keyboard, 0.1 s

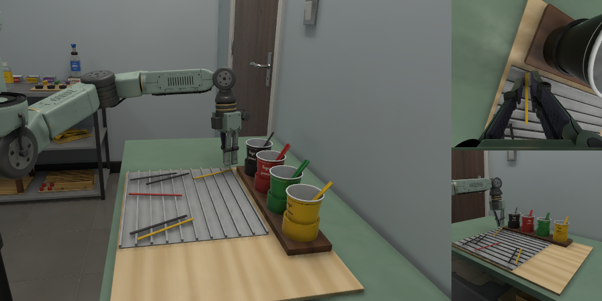R 25 397 1002, 9 99 -13, 56 -16 -81, 13. Base. Camera 455, 1 35 94, 100 -4 0

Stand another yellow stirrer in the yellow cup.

> f6 s1
